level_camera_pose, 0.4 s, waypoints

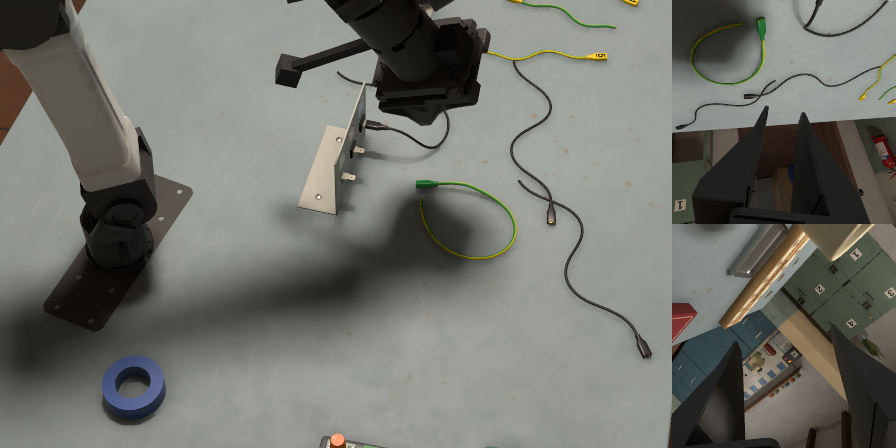R -304 836 40, 89 38 -27, 45 -54 71, 75. L 72 830 760, 50 86 12, 23 -26 94, 26. Camera 953, -1 80 60, 100 2 0
R424709260589538473545446571075 L518707440550586512523474594026

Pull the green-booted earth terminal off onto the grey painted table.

done
